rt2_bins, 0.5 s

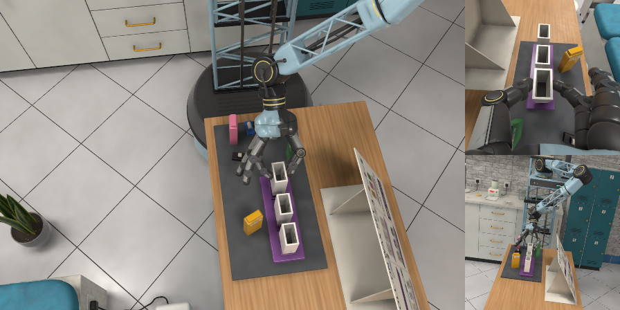R 666 -13 142, 74 2 -67, 3 -100 0, 29, tips 0 -27 175, 30 95 176, 0 25 178, -30 108 170. Camera 1148 -178 1229, -45 3 -89, 9 100 -1

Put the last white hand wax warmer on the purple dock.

0 129 131 117 126 130 128 233 128 130 127 128 128 128 128 125 126 128 127 128
